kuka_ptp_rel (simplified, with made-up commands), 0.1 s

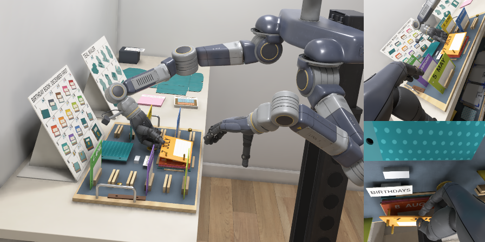R joints 8 76 -103 26 126 -106 76, 482 -57 68, -71 68 -21, -14 -42 -89, 0, tips 15 36 123, 17 55 125, 7 45 63, -10 42 56, -22 42 51. L joints 95 59 -63 104 106 -90 -50, 374 328 206, 14 -22 -97, -54 80 -26, 96, tips 15 12 123, 21 -106 124, 4 -106 125, -13 -107 122, -28 -104 102. Torso joints 560. Base. Camera 835 1600 763, -23 -91 -34, -97 22 7

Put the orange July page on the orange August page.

R: PTP_REL {A1 2.50, A2 1.79, A3 -2.13, A4 4.11, A5 0.66, A6 2.69, A7 0.49}
R: GRIP(8.9)
R: SET_middle({middle_x 0.0, middle_y -0.5, middle_z 2.7})
R: SET_ring({ring_x 0.0, ring_y -0.6, ring_z 2.2})
L: PTP_REL {A1 -0.02, A2 0.09, A3 0.07, A4 0.11, A5 0.06, A6 0.01, A7 0.15}
